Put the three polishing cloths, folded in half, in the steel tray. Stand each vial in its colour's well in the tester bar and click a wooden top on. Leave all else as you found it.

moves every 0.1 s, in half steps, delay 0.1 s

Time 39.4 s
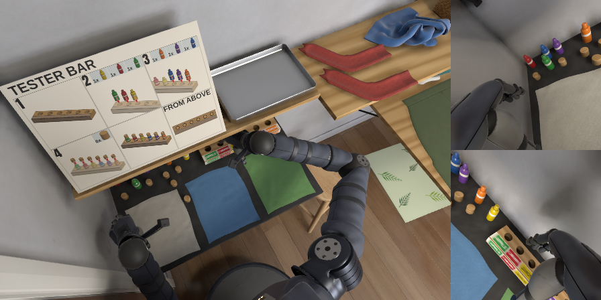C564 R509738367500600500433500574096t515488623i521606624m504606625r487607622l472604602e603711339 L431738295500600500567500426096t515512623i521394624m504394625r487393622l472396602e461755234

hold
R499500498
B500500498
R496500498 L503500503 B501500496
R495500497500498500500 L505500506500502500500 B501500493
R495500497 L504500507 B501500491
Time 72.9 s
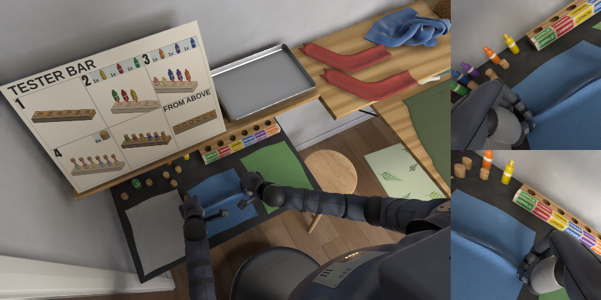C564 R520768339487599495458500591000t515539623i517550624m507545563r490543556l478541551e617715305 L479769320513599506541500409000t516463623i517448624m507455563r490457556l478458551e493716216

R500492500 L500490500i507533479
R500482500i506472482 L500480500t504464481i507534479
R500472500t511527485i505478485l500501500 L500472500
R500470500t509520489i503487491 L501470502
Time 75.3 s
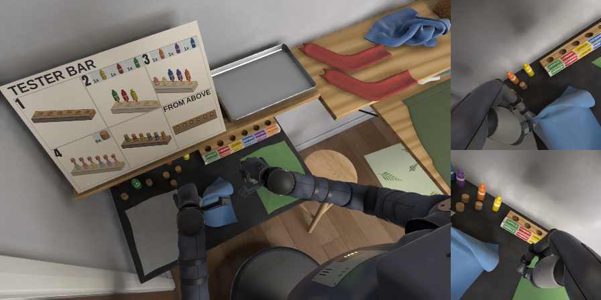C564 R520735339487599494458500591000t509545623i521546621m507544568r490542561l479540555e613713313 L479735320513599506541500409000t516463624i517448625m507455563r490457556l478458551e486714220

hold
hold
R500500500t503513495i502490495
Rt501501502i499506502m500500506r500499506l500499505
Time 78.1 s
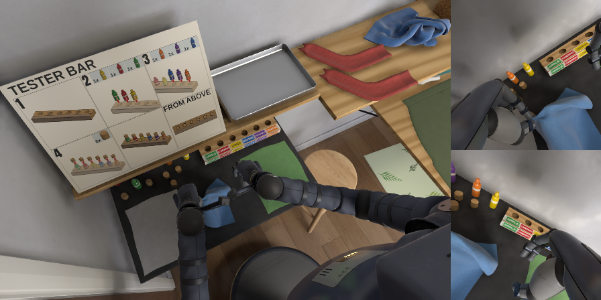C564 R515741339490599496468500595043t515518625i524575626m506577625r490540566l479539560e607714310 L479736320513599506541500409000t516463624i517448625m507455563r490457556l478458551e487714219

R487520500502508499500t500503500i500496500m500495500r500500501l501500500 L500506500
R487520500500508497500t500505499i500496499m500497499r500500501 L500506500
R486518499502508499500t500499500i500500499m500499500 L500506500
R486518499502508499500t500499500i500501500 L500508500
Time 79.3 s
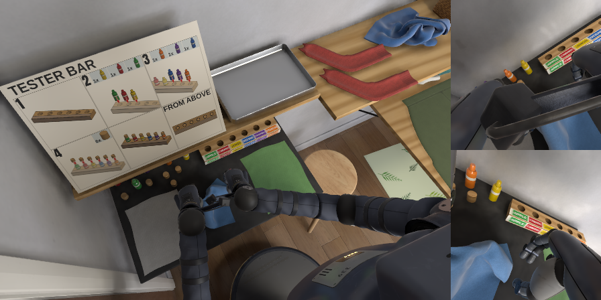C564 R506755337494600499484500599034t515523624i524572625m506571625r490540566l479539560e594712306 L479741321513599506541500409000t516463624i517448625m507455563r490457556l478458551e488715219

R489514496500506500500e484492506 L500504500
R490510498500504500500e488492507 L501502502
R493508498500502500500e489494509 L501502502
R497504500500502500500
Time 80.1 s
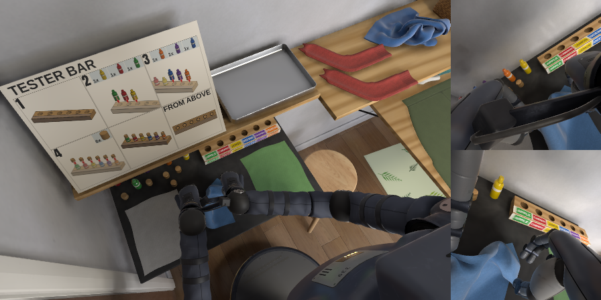C564 R503758337495600500489500599034t515523624i524572625m506571625r490540566l479539560e590710308 L479742321513599506541500409000t516463624i517448625m507455563r490457556l478458551e488715219

R504502489498488501500e516496523
R505504488498486501500e520496520
R506506485498484501500
R504506486501484502500
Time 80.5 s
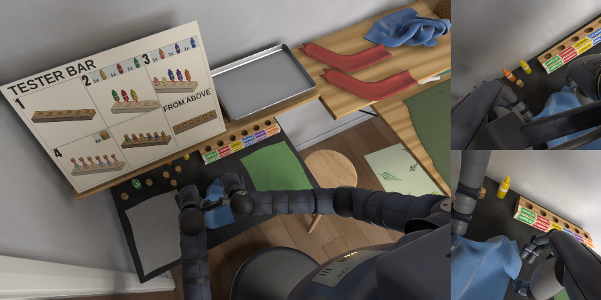C564 R504759334494600499481500598034t515523624i524572625m506571625r490540566l479539560e593709312 L479742321513599506541500409000t516463624i517448625m507455563r490457556l478458551e488715219

R503506485501484502500
R501506483498486501500
R500506482
R499506480500498500500
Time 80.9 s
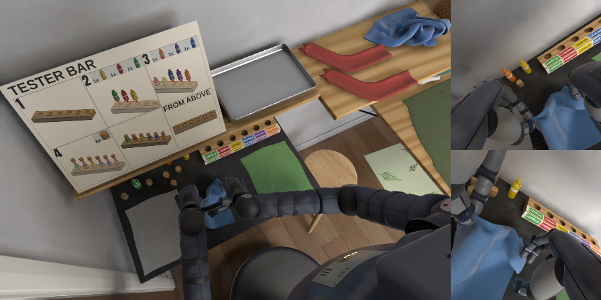C564 R504760331494600498469500595034t515523624i524572625m506571625r490540566l479539560e596710313 L479742321513599506541500409000t516463624i517448625m507455563r490457556l478458551e488715219

R496508477502498499500
R495508478
R495508478
R495508478 L500500500
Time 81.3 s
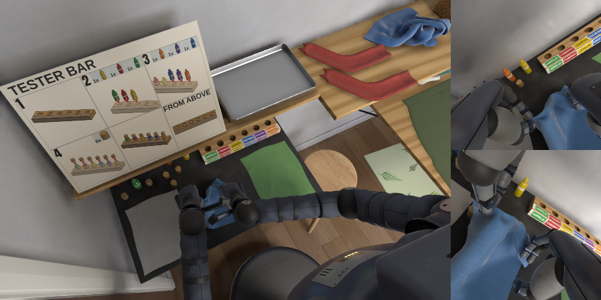C564 R504762326494600498468500595034t515523624i524572625m506571625r490540566l479539560e596711310 L479742321513599506541500409000t516463624i517448625m507455563r490457556l478458551e488715219

R495508478
R496510480500498497500
R497514484
R498516488
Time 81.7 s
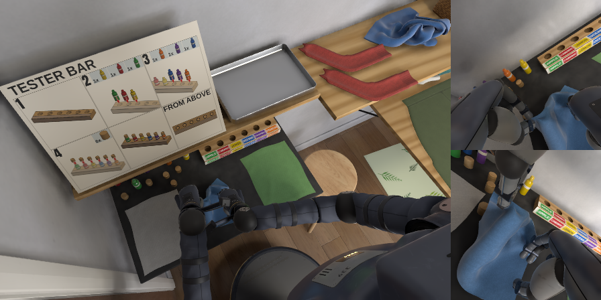C564 R502764321495600498467500594034t515523624i524572625m506571625r490540566l479539560e594712307 L479742321513599506541500409000t516463624i517448625m507455563r490457556l478458551e488715219

R499516493
R500518497
R502516499
R500510497
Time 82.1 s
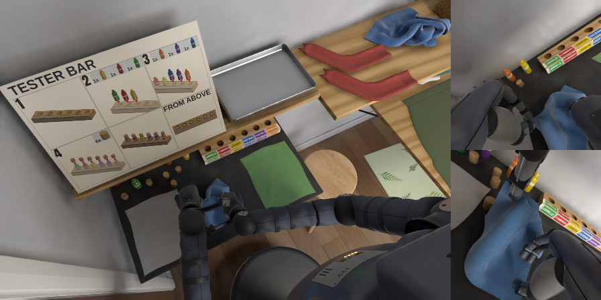C564 R502768320496600498467500594034t515523624i524572625m506571625r490540566l479539560e593712305 L479742321513599506541500409000t516463624i517448625m507455563r490457556l478458551e488715219

hold
R500504497
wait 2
R505504496m501500501
R508504494t500499501e507500505
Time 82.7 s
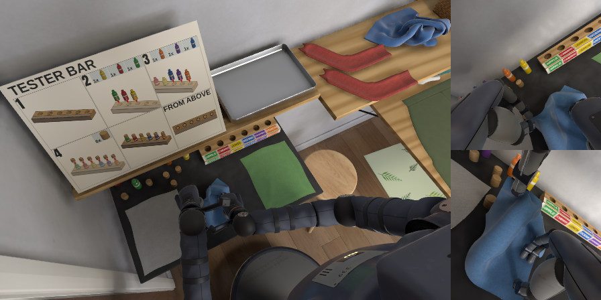C564 R502769320495600499467499594034t515522624i524572625m506571625r490540566l479539560e593712305 L479742321513599506541500409000t516463624i517448625m507455563r490457556l478458551e488715219

R512504490
R515506487
R518506487
R518506487m499496499
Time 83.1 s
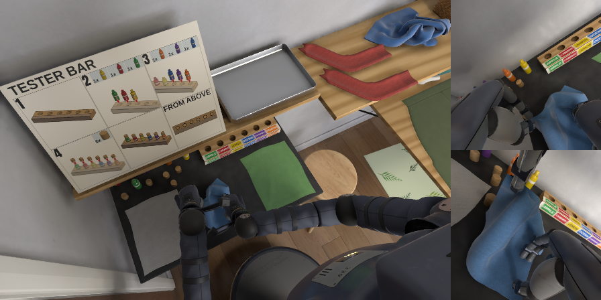C564 R504768318495600499467499594036t515522625i524572625m507575626r490540566l479539560e595713306 L479742321513599506541500409000t516463624i517448625m507455563r490457556l478458551e488715219

R518506487t500500499m499495499
R518506487m499495499
R518506487m499495500
R518504487
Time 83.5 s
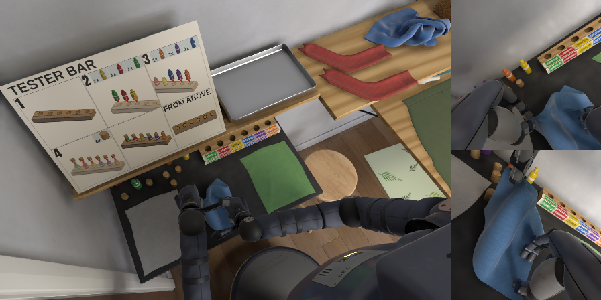C564 R507768316495600499467499594034t515523624i524572625m507573625r490540566l479539560e598714305 L479742321513599506541500409000t516463624i517448625m507455563r490457556l478458551e488715219

R518504487t500502500i500499500m499497499
R515506490t500508499i500497499m500496498r500500498l500500498
R512506493t500500501i500500501m500500499r500500499l499500500
R510504494t499497501i500501501m500501501r500500501l500500501
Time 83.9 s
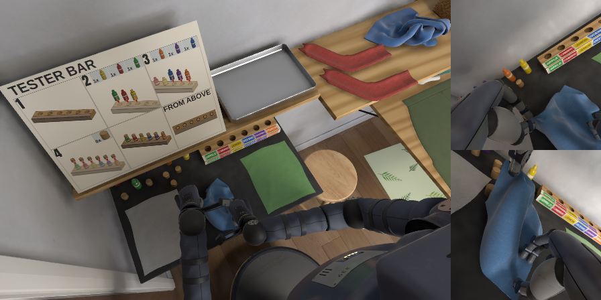C564 R510769313495600499467499594031t516525624i524570625m506571625r490540566l479539559e601714304 L479742321513599506541500409000t516463624i517448625m507455563r490457556l478458551e488715219

Rt498495501r500500501l500500501
Rt498494501
hold
Rt499495500
hold
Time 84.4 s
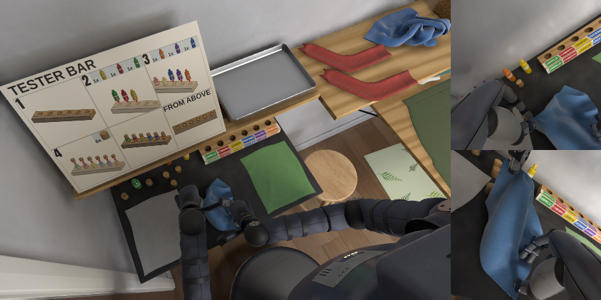C564 R510768313495600499467500594033t515523625i524571626m507572625r490540566l478539560e601715304 L479742321513599506541500409000t516463624i517448625m507455563r490457556l478458551e488715219

R504502499
R506496500
R503488503t499499500
R501482507t500502500
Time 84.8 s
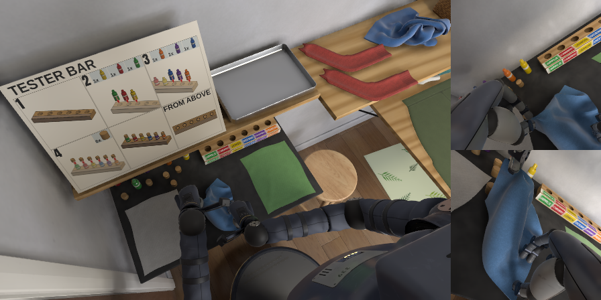C564 R511768313495600498467500594037t515519624i524571626m506572626r490540566l479539560e602715304 L479742321513599506541500409000t516463624i517448625m507455563r490457556l478458551e488715219

R499480511
R500482516t501502500
R499484517e500494518
R500484518
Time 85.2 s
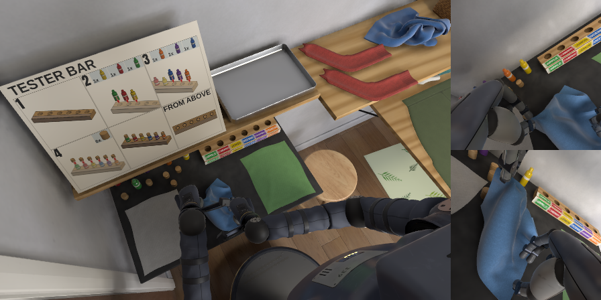C564 R511764315495600498467500594035t515521624i524571626m506572626r490540566l478539560e602714306 L479742321513599506541500409000t516463624i517448625m507455563r490457556l478458551e488715219

R500484518t500501500
R499486517
R499488514
R501490510
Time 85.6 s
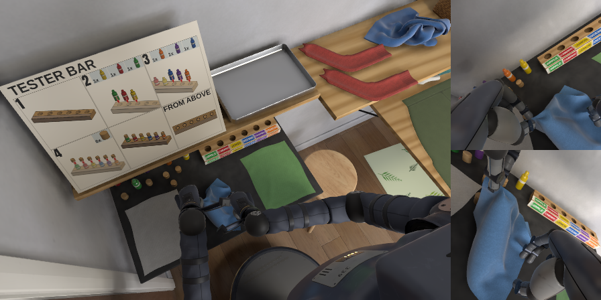C564 R511761319495600498467500594035t515522624i524571626m506572626r490540566l478539560e602713308 L479742321513599506541500409000t516463624i517448625m507455563r490457556l478458551e488715219

R500494506
hold
R500500500
hold
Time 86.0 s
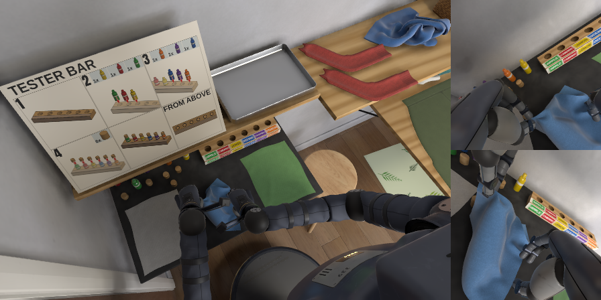C564 R510759320495600498467500594034t515522624i524571626m506572626r490540566l479539560e602713309 L479742321513599506541500409000t516463624i517448625m507455563r490457556l478458551e488715219

hold
R498502504t500503499i500497499m500498499
R496504508t501510498i500493498m500495498r500500498l500500498
R492506512t500504499i500497499m500498499r500501500l501500500
R489508515t501510498i499495499m500495499r500500498l501500499
R489508515t499496501i500503501m500502501r500500501l500500501
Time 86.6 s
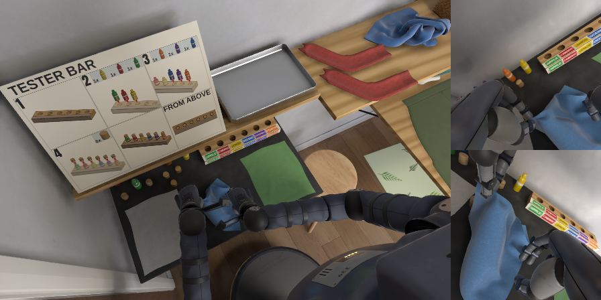C564 R510760322496600498467500594024t516529623i524566624m506568624r490540565l479539559e601712310 L479742321513599506541500409000t516463624i517448625m507455563r490457556l478458551e488715219

R490510516t500503500i500499500m500499500r500500499l500500499
R490508516t499494502i501503501m500502501r500500501l500500501
R490508516r500500501
R492510515
